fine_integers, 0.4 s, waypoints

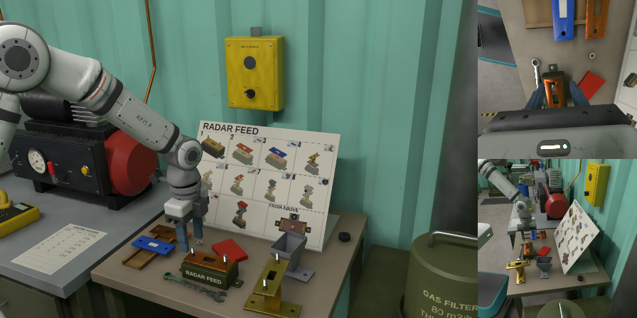R 546 -5 84, 1 1 -100, 95 30 1, 49. Camera 68 -677 612, 64 67 -38, 71 -71 -5
54586,-503,8355,-18523,-25367,-240,4906

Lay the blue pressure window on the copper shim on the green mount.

52639,13633,6059,-18922,-25101,-145,5406
